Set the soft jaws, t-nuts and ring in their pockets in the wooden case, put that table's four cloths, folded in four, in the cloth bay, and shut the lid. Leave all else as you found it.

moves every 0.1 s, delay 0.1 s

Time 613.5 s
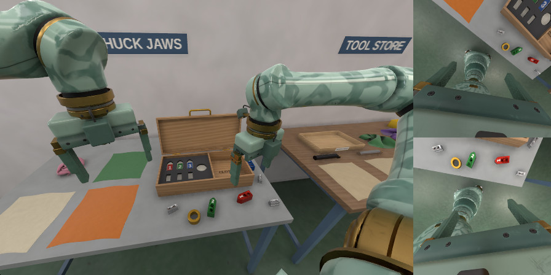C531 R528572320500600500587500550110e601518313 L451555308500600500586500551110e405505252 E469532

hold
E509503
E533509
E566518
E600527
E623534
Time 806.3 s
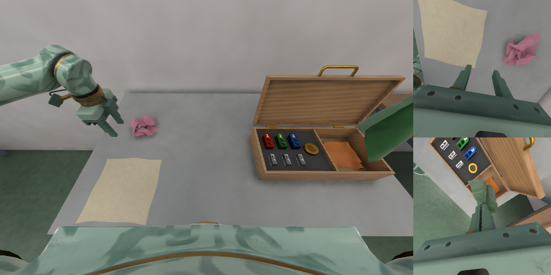C554 R640542325500600500543500590002e628517259 L419598330500600500502500600048e371540277 E500554

hold
hold
hold
hold
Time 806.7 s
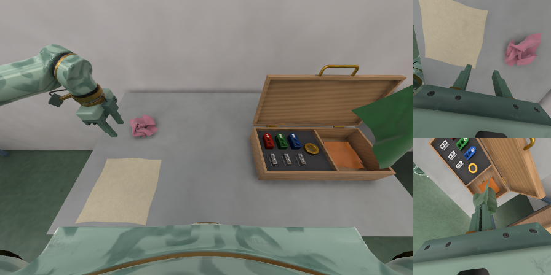C554 R640542325500600501543500590002e628516259 L419598330500600500502500600048e371539277 E500554

L500499500
hold
hold
hold
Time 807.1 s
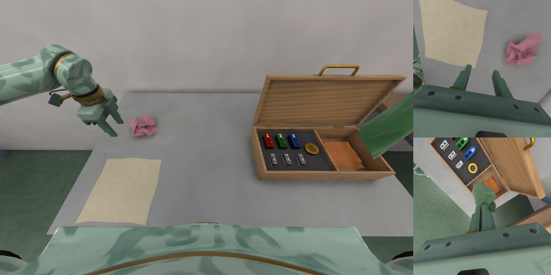C554 R640542325500600501543500590002e628516259 L419598330500600500502500600048e371539277 E500554

hold
hold
R493498499500502500500
R485498498499504500500e499494496
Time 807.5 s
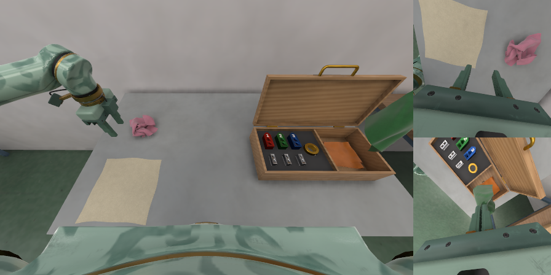C554 R639542325500600501544499590002e628516259 L419598330500600500502500600048e371539277 E500554

R479498497499505500500e499492494
R476497497500507500500e500494495
R472496497500508500500
R468497497500509501500
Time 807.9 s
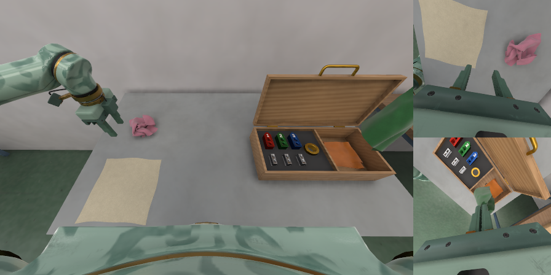C554 R631541324501600500551499586002e628514257 L419598330500600500502500600048e371539277 E500554

R465497498499508501500
R462497499499508501500
R459498499500508500500
R457499500500507500500
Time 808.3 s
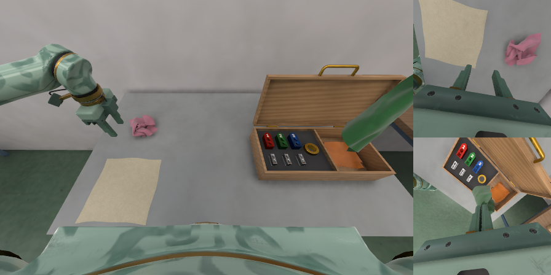C554 R613540324501600500562500578002e626510257 L419598330500600500502500600048e371539277 E500554

R456499501500506501500
R455499502500506501500
R454499502500507501500
R455499501500507501500
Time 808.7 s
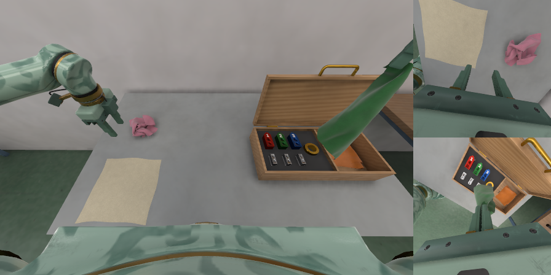C554 R594540325501600500570500572002e622505261 L419598330500600500502500600048e371539277 E500554

R455500501500507501500
R455500502500506500500
R455499502500506500500e480481513
R455499502501507501500e480486515
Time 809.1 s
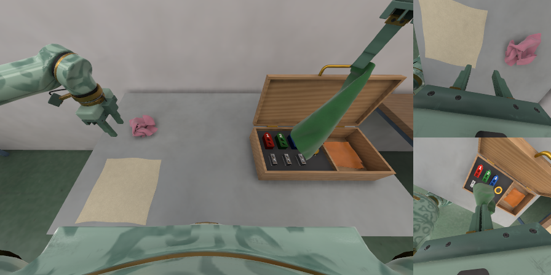C554 R578540326501600499575500566002e617500265 L419598330500600500502500600048e371539277 E500554

R455499502501507501500e482494519
R454500502500506501500e481500525
R454499502500506501500e479500526
R455500502500507501500e477499524
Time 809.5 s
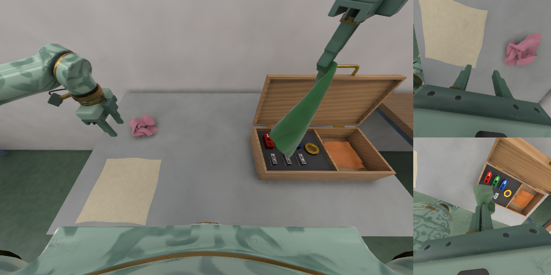C554 R559540327501600499581500558002e609496273 L419598330500600500502500600048e371539277 E500554

R455500502500507500500e474495520
R457501503500506500500e472492517
R459504503501506501500
R462507503501506501500
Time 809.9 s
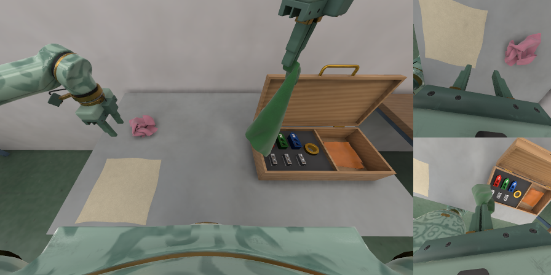C554 R538541328501600499587500549002e595493284 L419598330500600500502500600048e371539277 E500554

R466510504500505501500
R468512505500505501500
R470514506501505500500
R470514505501505500500
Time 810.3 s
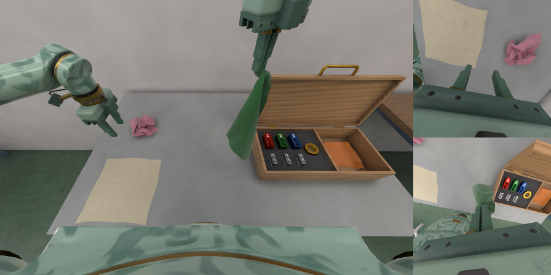C554 R524546330500600499591500542002e584493290 L419598330500600500502500600048e371539277 E500554

R471514505501505501500
R472514505500505501500
R475513505500504500500
R477512504501504500500
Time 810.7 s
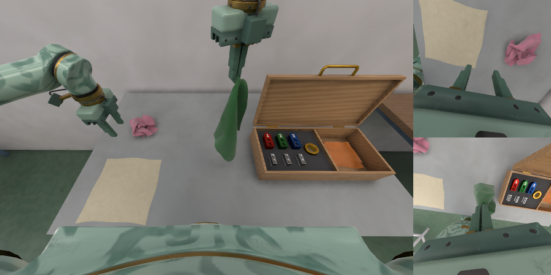C554 R514551332500600499593500536002e577494294 L419598330500600500502500600048e371539277 E500554

R481510503501503501500
R485507502501502501500
R492504501
R497501500500501500500
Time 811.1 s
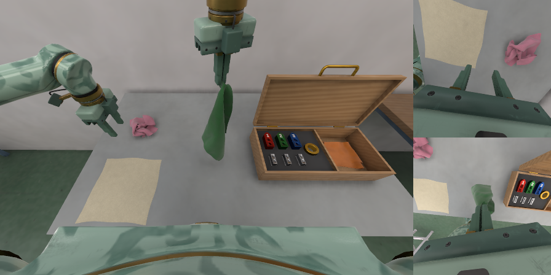C554 R506555334500600500595500533002e569496297 L419598330500600500502500600048e371539277 E500554

hold
hold
hold
hold
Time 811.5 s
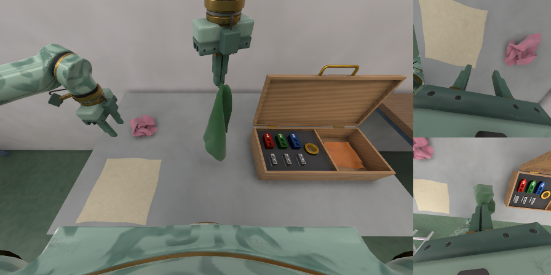C554 R506555334500600500595500532002e569496297 L419598330500600500502500600048e371539277 E500554

hold
hold
hold
hold
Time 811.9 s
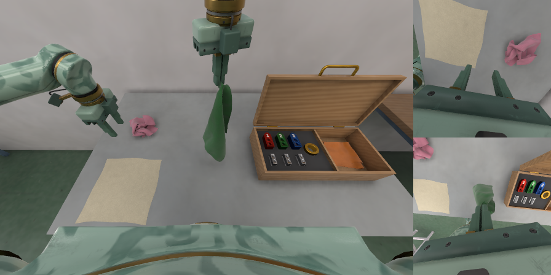C554 R506555334500600500595500532002e569496297 L419598330500600500502500600048e371539277 E500554

hold
hold
hold
hold
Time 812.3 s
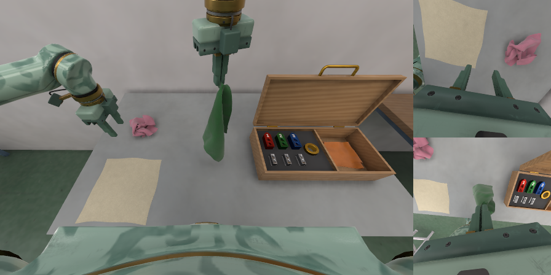C554 R506555334500600500595500532002e569496297 L419598330500600500502500600048e371539277 E500554

hold
hold
hold
hold
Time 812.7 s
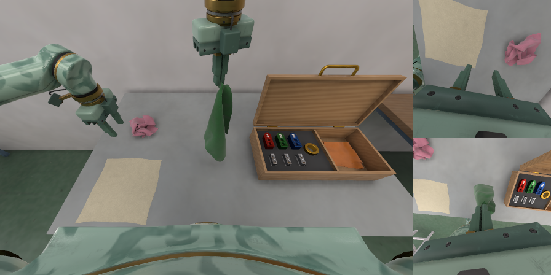C554 R506555334500600500595500532002e569496297 L419598330500600500502500600048e371539277 E500554

hold
hold
hold
hold
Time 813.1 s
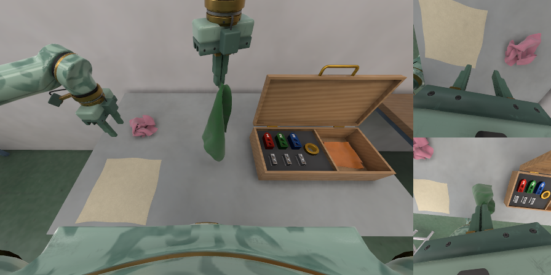C554 R506555334500600500595500532002e569496297 L419598330500600500502500600048e371539277 E500554

hold
hold
hold
hold
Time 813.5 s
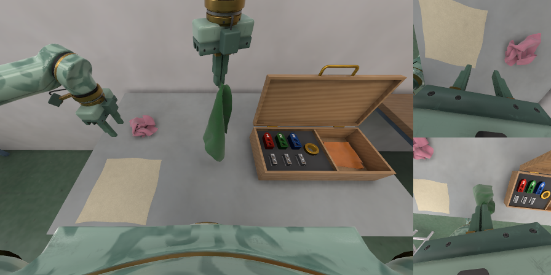C554 R506555334500600500595500532002e569496297 L419598330500600500502500600048e371539277 E500554

hold
hold
hold
hold
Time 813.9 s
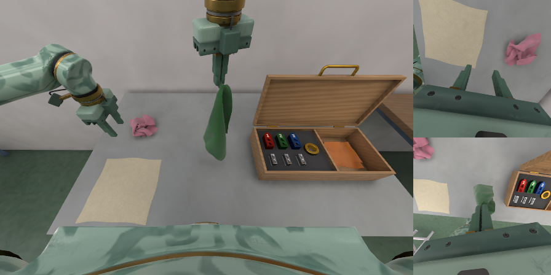C554 R506555334500600500595500532002e569496297 L419598330500600500502500600048e371539277 E500554

hold
hold
hold
hold
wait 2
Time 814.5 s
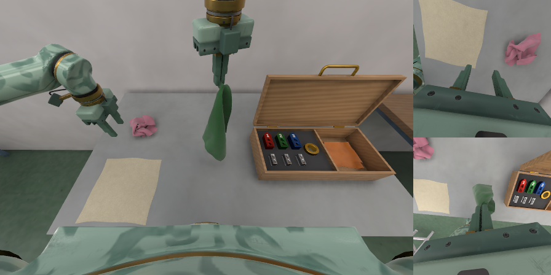C554 R506555334500600500595500532002e569496297 L419598330500600500502500600048e371539277 E500554

hold
hold
hold
R500499499500497500500 L502500500500500499500
R500499499500493500500 L505500500500500497500
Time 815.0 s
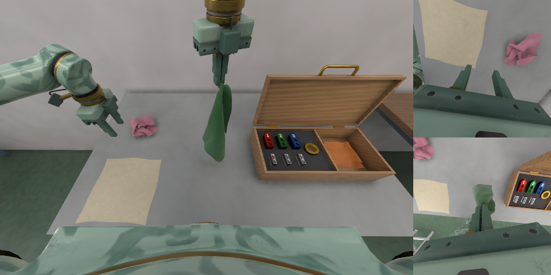C554 R506555334500600500594500533002e569496297 L419598330500600500502500600048e371539277 E500554

R500500499500489500500 L507501500500500495500
R500500500500486500500 L508502501500500494500
R501500500500483500500 L509502501500499493500
R501499500500481500500 L510502501501499492500
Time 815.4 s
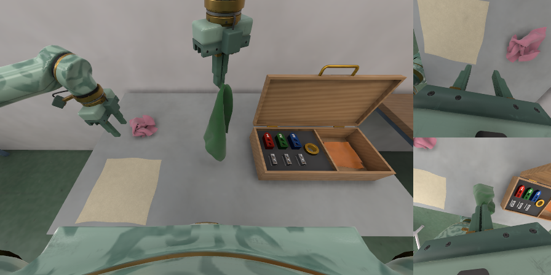C554 R506555334500600500588500548002e569497298 L422599331507600499502500600048e371540277 E500554

R500500499500480500500 L511502500501500492500
R500499499500480500500 L511502501500500492500
R500500499500480500500 L511502501500500492500
R500500500500480500500 L511502501500500492500
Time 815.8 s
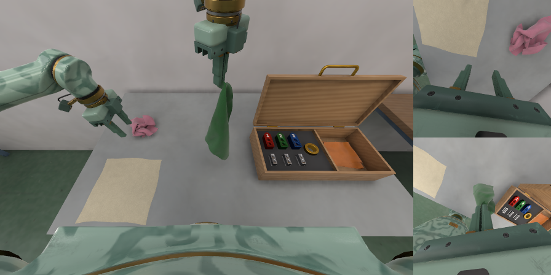C554 R506555334500600500570500571002e570501300 L426600331518598500502500600048e370542276 E500554

R500500500500481500500 L511502501500500492500
R500499499500481500500 L511502501500500492497
R500499499500481500500 L511502501500500492497
R500500499500480500500 L511502501500500492500
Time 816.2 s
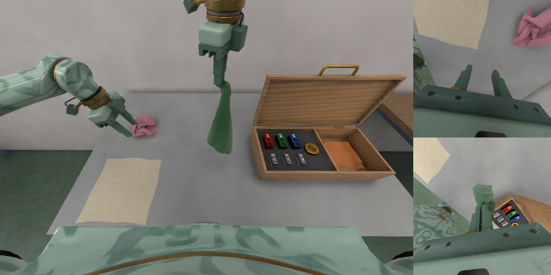C554 R506555334500600500547500588002e571504301 L431601332529596500502500600045e370545275 E500554

R500500500500480500500 L511502501500500491500
R500500500500481500500 L511501501500500491500
R500499499500480500500 L510502500500500492500
R500499499500480500500 L511502501500500492500
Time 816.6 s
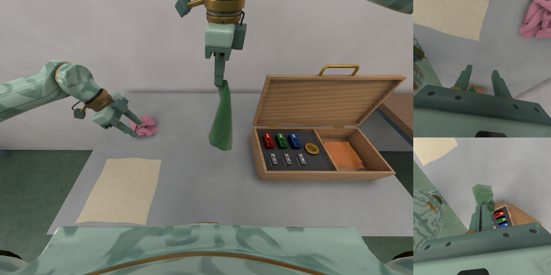C554 R506555334500600500520500598002e572507303 L435602332541591499502500600045e370547275 E500554

R500500499500480500500 L511501501500499492500
R500500500500480500500 L511501501500499492500
R500500500500481500500 L510501501501500492500
R500499499500481500500 L511501501501500492500
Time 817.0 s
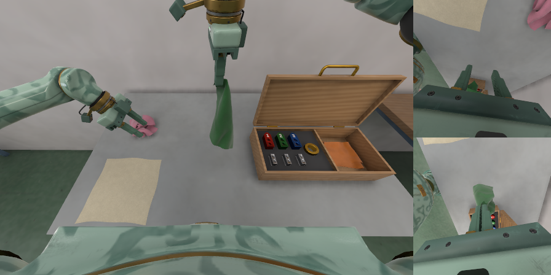C554 R506555334500600500487500599002e572511305 L440603333552585499501500600045e370550274 E500554

R500499499500481499500 L511502501500500492500
R500500499500480499500 L511502501500500492500
R500500500500480500500 L511501501500500492500
R500500500500480500500 L512501500500500491500
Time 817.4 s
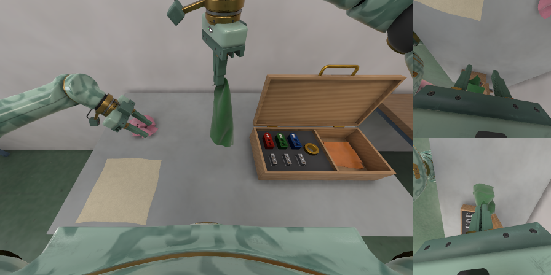C554 R506555334500600500459500591002e571514306 L445603333562579499501500600045e371553274 E500554

R500499499500481500500 L514501500500500491500
R500499499500481500500 L515500501500500492500
R500500499500480500500 L515501501500500492500
R500500500500480500500 L516501501500499492500
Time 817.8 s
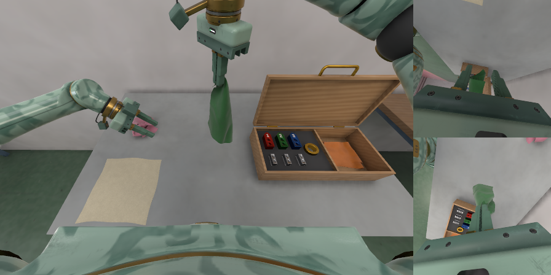C554 R506555334500600500438500578002e571516307 L450604334570572499501500600045e372555275 E500554

R500499500500481500500 L516500500500500492500
R500499499500481500500 L515500500500500492500
R500500499500480500500 L515500500500500492500
R500500499500480500500 L516500500500500492500
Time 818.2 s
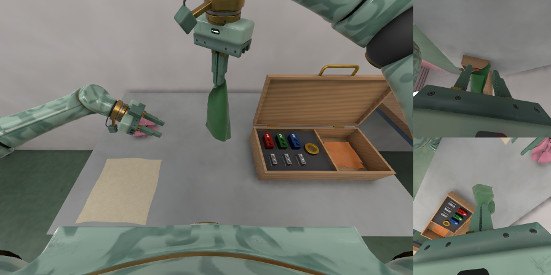C554 R506555334500600500416500554002e571520308 L458604334578562499501501600045e374560276 E500554

R500499499500481500500 L516500501501500492500
R501500499500481500500 L515501501500499492500
R500500500500480500500e498502501 L515500501500500492500
R500500500500480500500 L515500500500500492500
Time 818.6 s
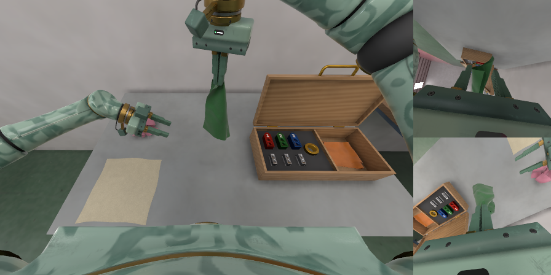C554 R506555334500600500404500528002e570523308 L464605335585553499501500600045e376565277 E500554

R500499500500481500500e500497499 L515500500500500491500e505509502
R500499499500481500500 L515500500500500491500
R501499499500481500500 L515500501500500492500
R500500499500480500500e499498500 L516501501500500492500
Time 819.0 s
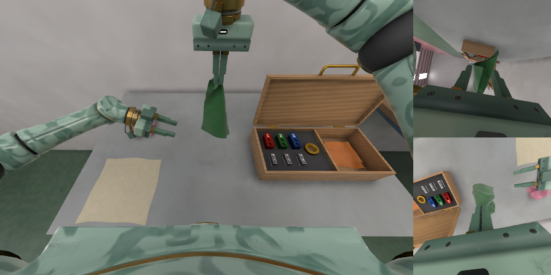C554 R506555334500600500400500500002e570523308 L471605335591542498502501600045e379569278 E500554

R500500500500480500500 L515500501501499492500
R500499500500481500500e499499500 L514500500500499492500
R500500499500482500500e501499499 L512500500500500493500
R501499499500484500500 L512500500500500493500
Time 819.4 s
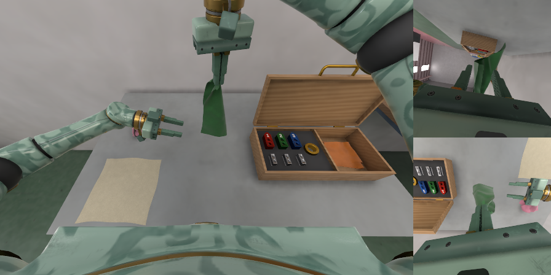C554 R506555334500600500404500472002e570522308 L476605335595531499501500600045e383574279 E500554

R501499499500488500500 L510500500500500495500
R500500499500491500500 L508500500500500497500
L504500500500500498500
R500499500500498500500
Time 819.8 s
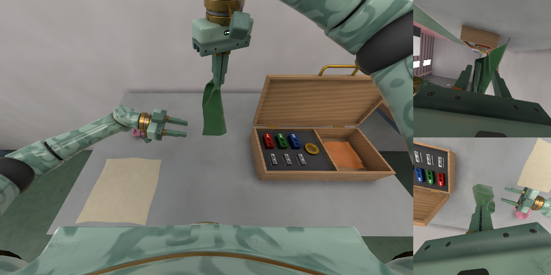C554 R506555334500600500409500459002e570523308 L480605335597526499501500600045e385577279 E500554

hold
hold
hold
hold
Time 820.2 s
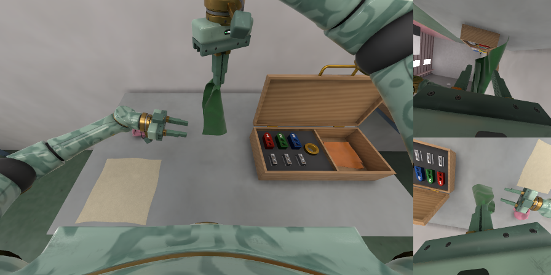C554 R506555334500600500409500459002e570523308 L480605335597526499501500600045e385577279 E500554

hold
R500500499
hold
hold
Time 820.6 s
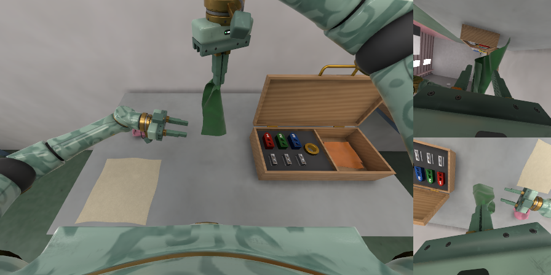C554 R506555334500600500409500459002e570523308 L480605335597526499501500600045e385577279 E500554

hold
hold
hold
hold
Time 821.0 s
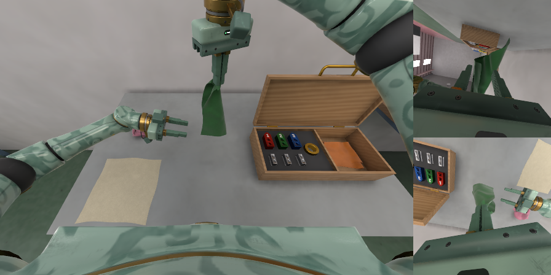C554 R506555334500600500409500459002e570523308 L480605335597526499501500600045e385577279 E500554

hold
hold
hold
hold
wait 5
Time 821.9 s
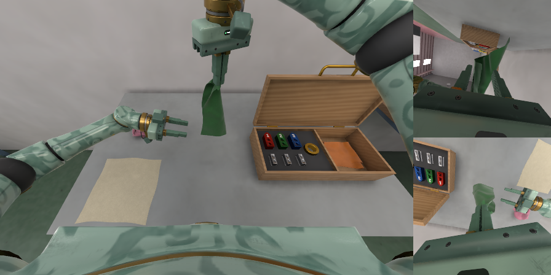C554 R506555334500600500409500459002e570523308 L480605335597526499501500600045e385577279 E500554

hold
hold
hold
hold
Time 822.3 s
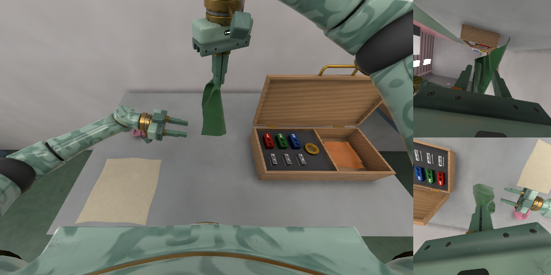C554 R506555334500600500409500459002e570523308 L480605335597526499501500600045e385577279 E500554

hold
hold
hold
hold
L506498501500503500494
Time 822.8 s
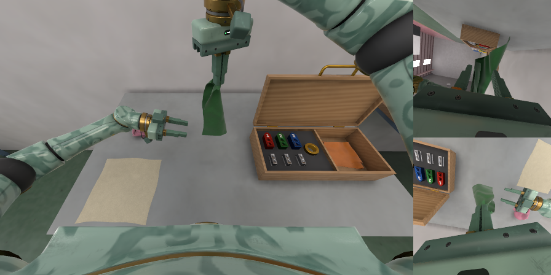C554 R506555334500600500409500459002e570523308 L480605335597526499501500600045e385577279 E500554

L512496502500507500486
L515495503501510500500
L515495503501512500493
L516495502500513500500
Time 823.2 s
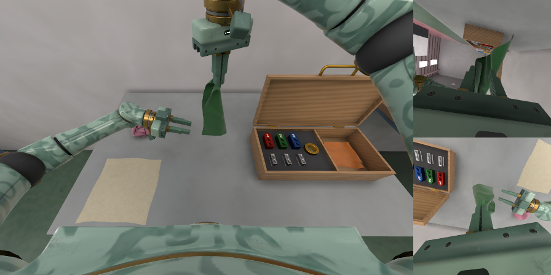C554 R506555334500600500409500459002e570523308 L484604336596526488512500599024e392577286 E500554

L516495502500512500500
L515497501501508500500
L514499499500505501500
L512501498
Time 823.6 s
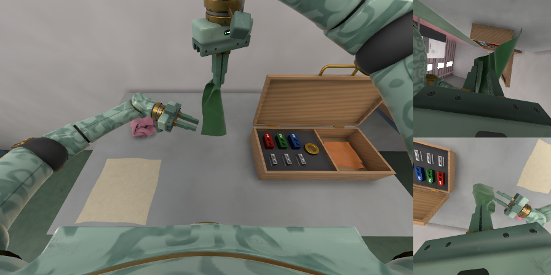C554 R506555334500600500409500459002e570523308 L490603337593525475526500597024e399576292 E500554

L512502498500500500497
L512502497500499500497
L512502496500500500500
L511503496
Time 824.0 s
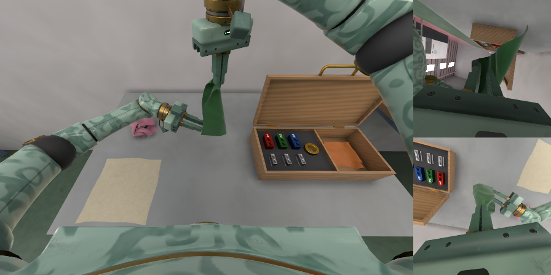C554 R506555334500600500409500459002e570523308 L496603336593526474527500596021e403577294 E500554

L510503497
L510502497
L508501497
L505500498
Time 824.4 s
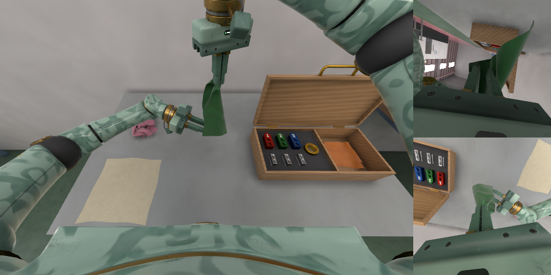C554 R506555334500600500409500459002e570523308 L500605335593526473528500596021e405578294 E500554

hold
hold
hold
L500500500500500500479
hold
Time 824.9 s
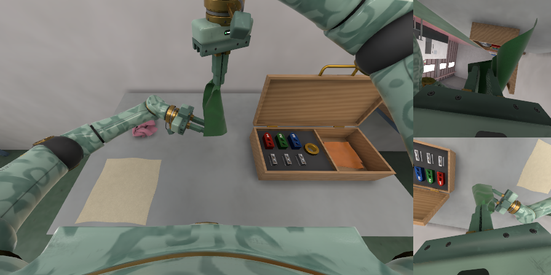C554 R506555334500600500409500459002e570523308 L501605335593526473528500596021e405578294 E500554

hold
hold
hold
hold
